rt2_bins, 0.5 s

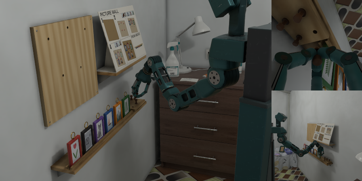R 668 -25 857, 25 34 -91, -84 54 -3, 3, tips 0 -10 152, 9 5 152, -9 5 150. Base. Camera -629 1132 1473, 71 -63 -32, -67 -74 -4

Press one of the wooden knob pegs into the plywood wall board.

0 75 184 180 140 85 116 255 128 128 128 128 126 128 128 129 128 128 128 128
